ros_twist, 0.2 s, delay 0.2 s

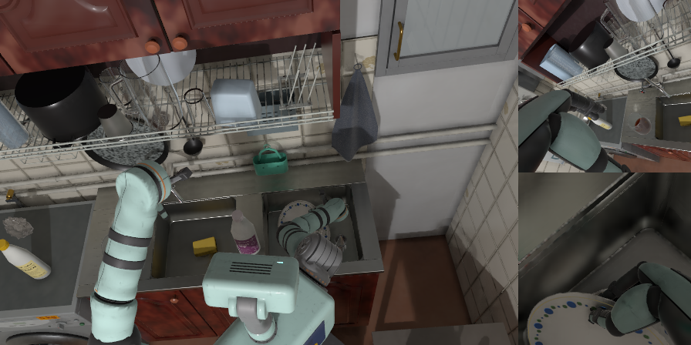R 333 -557 845, 75 41 -52, -12 -70 -71, 0, tips 13 33 104, 18 42 105, 5 45 103. L 281 -10 1706, 0 0 -100, -100 0 0, 81, tips 13 10 103, 18 -89 104, 3 -89 105. Camera -302 108 2485, 47 -33 -82, -72 -68 -14

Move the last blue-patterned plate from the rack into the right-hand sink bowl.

right_twist: {linear: {x: -0.005, y: -0.037, z: -0.096}, angular: {x: 0.00, y: 0.00, z: 0.00}}
right_gripper: {position: 0.000}
right_thumb: {thumb_x: 0.000, thumb_y: 0.000, thumb_z: 0.000}
right_index: {index_x: -0.001, index_y: -0.006, index_z: -0.003}
right_middle: {middle_x: 0.000, middle_y: 0.000, middle_z: 0.000}
left_twist: {linear: {x: 0.000, y: 0.000, z: 0.000}, angular: {x: 0.00, y: 0.00, z: 0.00}}
left_gripper: {position: 0.081}
left_thumb: {thumb_x: 0.000, thumb_y: 0.000, thumb_z: 0.000}
left_index: {index_x: 0.000, index_y: 0.000, index_z: 0.000}
left_middle: {middle_x: 0.000, middle_y: 0.000, middle_z: 0.000}
